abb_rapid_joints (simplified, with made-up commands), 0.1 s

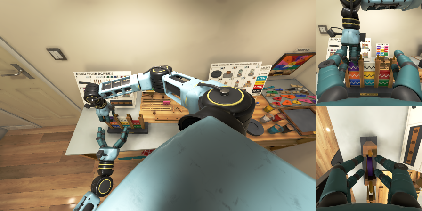R joints 67 24 -83 78 -113 79 -76, 528 -88 190, 7 3 -100, 64 -77 2, 23, tips 18 -20 131, 19 20 131, -19 19 131, -19 -20 131. L joints 20 37 -80 105 77 32 43, 398 -53 249, 65 -75 9, -75 -66 0, 110, tips 19 63 131, 19 -63 131, -19 -63 131, -19 63 131. Torso joints 872. Base. Head -49 55. Camera 101 -54 760, 37 -43 -82, -75 -66 0
T_ROB_R: MoveAbsJ [66.7,24.0,-83.1,77.9,-112.6,79.2,-75.6], v10, fine, tool0;
T_ROB_R: g_MoveTo 23.2;
T_ROB_R: Set_thumb [18.2,-19.7,131.1];
T_ROB_R: Set_index [18.6,19.8,131.3];
T_ROB_R: Set_middle [-18.6,19.5,130.6];
T_ROB_R: Set_ring [-18.6,-19.6,130.8];
T_ROB_L: MoveAbsJ [20.2,37.4,-80.1,105.4,76.8,32.0,42.8], v10, fine, tool0;
T_ROB_L: g_MoveTo 109.9;
T_ROB_L: Set_thumb [18.6,63.1,131.4];
T_ROB_L: Set_index [18.6,-63.0,131.0];
T_ROB_L: Set_middle [-18.6,-63.2,131.2];
T_ROB_L: Set_ring [-18.6,63.1,130.9];
Set_torso [871.5];
Set_base [0.0,0.0,0.0];
Set_head [-48.5,55.3];

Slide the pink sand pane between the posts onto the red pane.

T_ROB_R: MoveAbsJ [70.3,25.6,-81.1,82.0,-109.9,84.1,-74.4], v200, fine, tool0;
T_ROB_R: Set_thumb [18.2,-20.1,131.1];
T_ROB_R: Set_index [18.6,19.6,131.4];
T_ROB_R: Set_middle [-18.6,19.7,130.6];
T_ROB_R: Set_ring [-18.6,-19.7,130.7];
T_ROB_L: g_MoveTo 109.6;
T_ROB_L: Set_index [18.6,-63.1,130.6];
T_ROB_L: Set_middle [-18.6,-62.9,130.6];
T_ROB_L: Set_ring [-18.6,62.8,131.0];
Set_base [0.0,0.1,0.0];
